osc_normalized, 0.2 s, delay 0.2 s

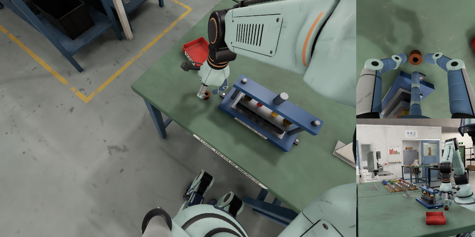R 330 347 47, -1 0 -100, 100 1 -1, 40, tips 0 -28 147, 24 14 147, -24 14 146. Base. Camera 25 245 534, 28 23 -93, 62 -78 0

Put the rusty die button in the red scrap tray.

[-0.002, 0.001, -0.064, 0.000, 0.000, 0.000, 0.44, 0.000, 0.000, 0.000, 0.000, 0.000, 0.000, 0.000, 0.000, 0.000, 0.000, 0.000, 0.000]
